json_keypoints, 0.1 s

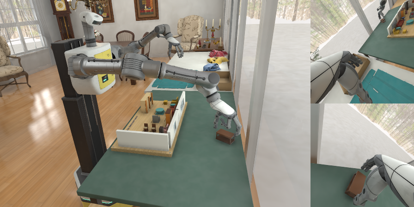R 856 -293 60, 0 0 -100, 85 -53 0, 87, tips 10 -1 134, 26 103 136, 7 103 135, -11 43 71. L 473 541 236, 0 0 -100, -87 50 0, 104, tips 9 10 133, 25 -112 135, 7 -113 135, -11 -113 131. Base. Camera 786 -1186 596, -26 87 -41, 97 25 -8
{"right": {"points": [856.2, -292.1, 180.5, 810.3, -264.4, 60.5, 901.5, -320.9, 60.5], "thumb": [10.2, -0.7, 133.8], "index": [25.7, 102.9, 135.5], "middle": [6.9, 102.7, 134.9], "ring": [-10.7, 43.4, 71.4]}, "left": {"points": [473.4, 540.4, 355.6, 419.7, 571.4, 235.6, 527.1, 509.9, 235.5], "thumb": [8.8, 10.0, 133.1], "index": [24.9, -112.4, 134.9], "middle": [6.5, -112.6, 135.3], "ring": [-11.3, -113.2, 131.3]}, "base": [0.0, 0.0, 0.000]}

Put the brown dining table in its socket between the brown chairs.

{"right": {"points": [856.1, -292.7, 169.7, 810.0, -264.9, 49.7, 901.4, -321.6, 49.7], "thumb": [9.9, -1.6, 133.8], "index": [25.7, 102.7, 135.5], "middle": [6.9, 102.8, 134.9]}, "left": {"thumb": [8.8, 9.9, 133.1]}, "base": [-0.1, 0.0, 0.000]}
